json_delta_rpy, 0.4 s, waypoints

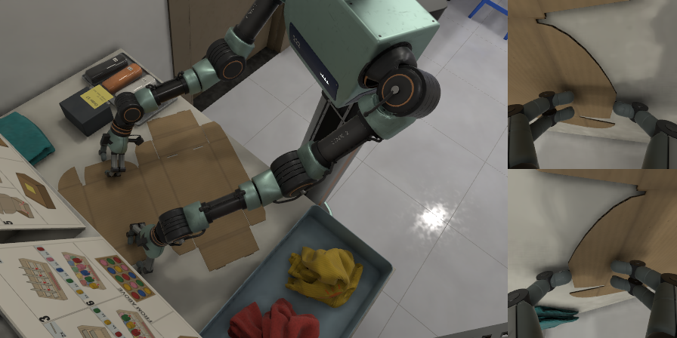R 671 -168 8, 50 18 -85, -9 98 16, 49, tips 0 -36 130, 12 31 131, -12 31 131. L 678 134 7, 50 -20 -84, 12 98 -16, 49, tips 0 35 129, 12 -31 131, -12 -31 131. Base. Camera 642 524 1080, -32 -40 -86, -89 45 12

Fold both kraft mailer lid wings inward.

{"right": {"position": {"x": -1.6, "y": 8.2, "z": 0.1}, "rotation": {"roll": 0.9, "pitch": 0.6, "yaw": 0.1}, "grip": 0.28, "thumb": {"thumb_x": 0.0, "thumb_y": 5.2, "thumb_z": 1.4}, "index": {"index_x": 0.0, "index_y": -0.3, "index_z": 0.2}, "middle": {"middle_x": 0.0, "middle_y": -0.3, "middle_z": 0.5}}, "left": {"position": {"x": -2.5, "y": -8.2, "z": 0.1}, "rotation": {"roll": -1.0, "pitch": 0.6, "yaw": -0.1}, "grip": 0.29, "thumb": {"thumb_x": 0.0, "thumb_y": -4.0, "thumb_z": 2.3}, "index": {"index_x": 0.0, "index_y": -0.5, "index_z": 0.3}, "middle": {"middle_x": 0.0, "middle_y": -0.5, "middle_z": 0.3}}, "base": {"forward": 0.0, "left": -0.1, "turn_left": 0.0}}
